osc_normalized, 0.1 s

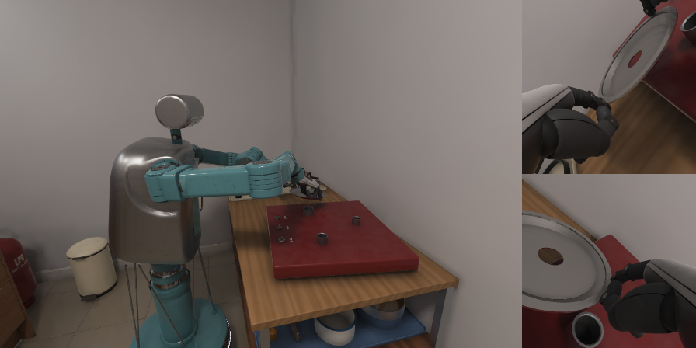R 613 -82 115, 0 11 -99, 100 2 0, 0, tips 32 78 95, 29 109 121, 5 40 64. L 565 129 105, 18 7 -98, -97 20 -16, 0, tips 33 -78 95, 29 -109 122, 5 -40 64. Base. Camera 265 -962 529, 17 94 -29, 98 -19 -5

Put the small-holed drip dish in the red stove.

[0.049, -0.114, 0.004, -0.001, 0.001, -0.014, 1.00, 0.000, 0.000, 0.000, -0.004, -0.008, 0.001, 0.000, 0.000, 0.000, 0.060, -0.112, 0.004, -0.003, 0.001, -0.011, 1.00, 0.000, 0.000, 0.000, 0.000, 0.000, 0.000, 0.000, 0.000, 0.000, 0.000, 0.000, 0.000]
